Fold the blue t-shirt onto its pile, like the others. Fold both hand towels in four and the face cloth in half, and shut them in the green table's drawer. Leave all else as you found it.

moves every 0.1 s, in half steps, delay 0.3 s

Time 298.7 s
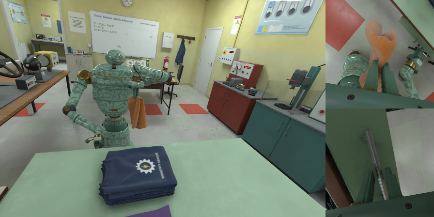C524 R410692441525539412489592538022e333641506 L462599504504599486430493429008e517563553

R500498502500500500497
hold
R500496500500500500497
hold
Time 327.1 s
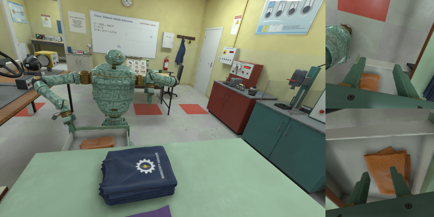C524 R358667474533594490464522591040e280594513 L487612521503600492527491404054e531577578

R499454508508510524500
R499462508505508519500
R499470506504506515500
R497482504502504511500
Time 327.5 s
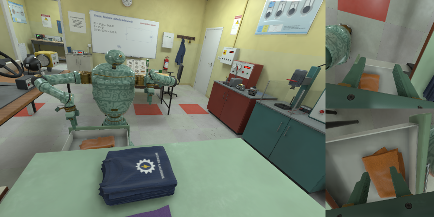C524 R360656475512599498468506595040e288588504 L487612521503600492527491404054e531577578

R498492502
R500498502
hold
hold
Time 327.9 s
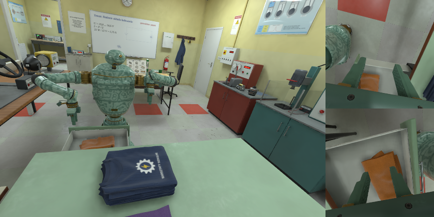C524 R359650476500600500473500596040e292584500 L487612521503600492527491404054e531577578

R500500502500500500496
R500510500504500501500
R500524500506500501489
R502540498510500504500
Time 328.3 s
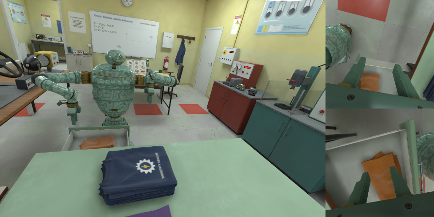C524 R359649476500600500473500596040e293583500 L487612521503600492527491404054e531577578

R502550500513500504492
R502554500513500504500
R502554500514500502491
R502554500514500502500e527520484
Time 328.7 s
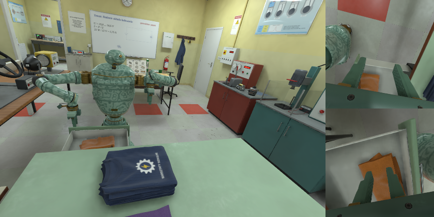C524 R360656476498600506473494596018e294585499 L487612521503600491527491404054e532577578

R502556502513500504491
R502556502513500504500
R499554504513500504500
R500554502510500502500
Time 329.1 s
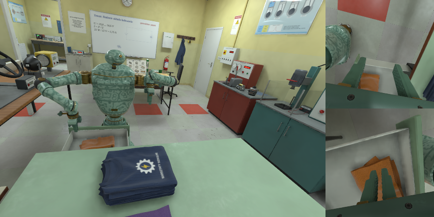C524 R360668476495598517473483595000e300590495 L487612521503600491527491404054e531577578

R500554502
R502556502
R502556502
R502556502
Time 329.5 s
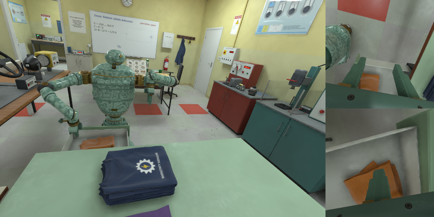C524 R360680476493596525474474593000e305596493 L487612521503600492527491404054e531577578

R500552500
R500542500
R500530500
R500516502
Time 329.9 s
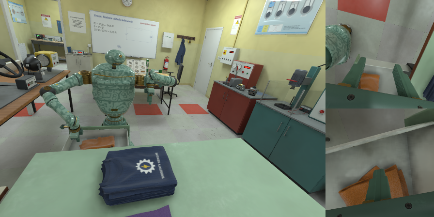C524 R360692477493597525474474593000e308603493 L487612521503600491527491404054e531577578

hold
hold
hold
R500506500
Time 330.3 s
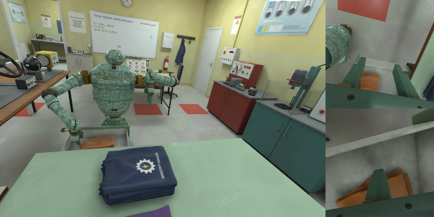C524 R360697477493597525474474593000e310607493 L487612521503600492527491404054e531577578

R502512500
R504516501
R502512500
R500506502
R500502502
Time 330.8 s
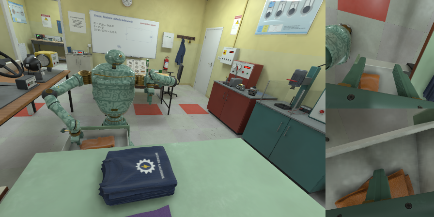C524 R360699477493597525474474593000e310608493 L487612521503600492527491404054e531577578

hold
hold
R502504500
R504508501
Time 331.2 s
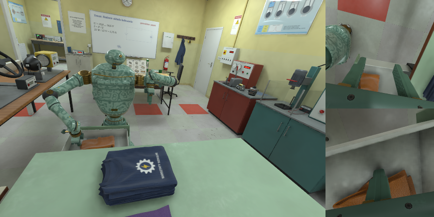C524 R361701477493597525473474593000e311609493 L487612521503600491527491404054e531577578

hold
R500506502
hold
hold
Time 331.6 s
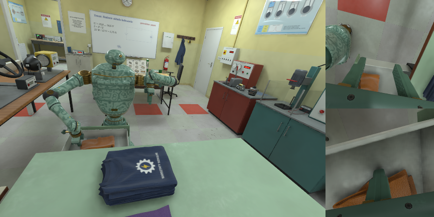C524 R361701477493597525474474593000e312610493 L487612521503600491527491404054e531577578

R499504506
R498504510
R495502515
R493502517
R493502519
R493502519
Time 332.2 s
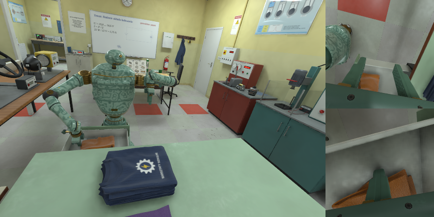C524 R361701477493597525473475593000e311610493 L487612521503600492527491404054e531577578

R493504519
R493504519
R492502521
R490502521
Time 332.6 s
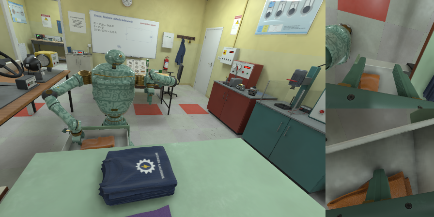C524 R360701481493597525474475593000e309609494 L487612521503600492527491404054e531577578

R491504519
R491504519
R491502517
R494504513
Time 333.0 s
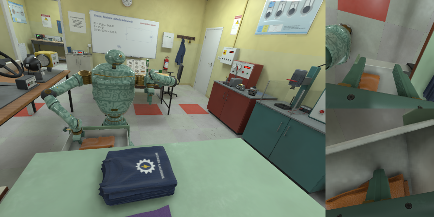C524 R359701484493597524473475593000e307609495 L487612521503600492527491404054e531577578

hold
hold
R497504504
hold
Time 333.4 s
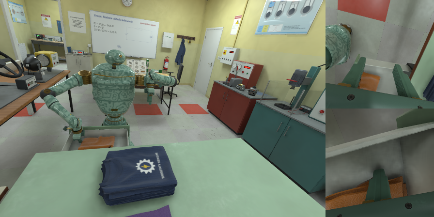C524 R358701487494597524473475593000e305609496 L487612521503600492527491404054e531577578

hold
R497504504504500503500
R497502504506500503500
R497504506510500504500
R497504506511500504500
R497502508513500504500
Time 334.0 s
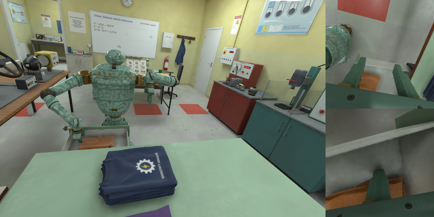C524 R357701487493596526474473593000e305609496 L487612521503600491527491404054e531577578

R498502510513500504500e516498491
R498504510511500504500
R499504508511500504500
R496504510512498502500
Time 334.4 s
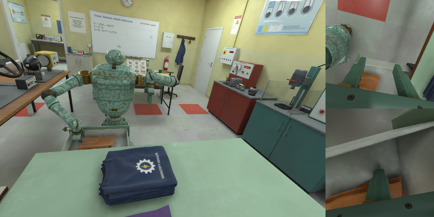C524 R357701488491594534475465590000e307610495 L487612521503600491527491404054e531577578

R496504511512498502500
R496504513510500504500
R496504513508500503500
R493504515508500503500
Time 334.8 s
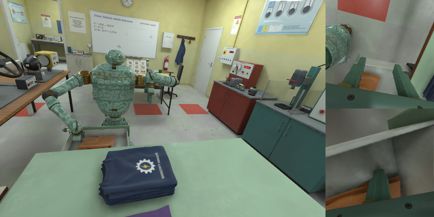C524 R357700490489591541475458587000e310610493 L487612521503600491527491404054e531577578

R493504517508500503500
R495504517
R495504515504500501500
hold
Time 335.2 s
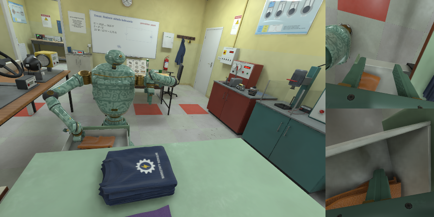C524 R356700492487588546476452585000e311610493 L487612521503600491527491404054e531577578

hold
hold
R496494499
R494482497500500500510
R495466491496500499507
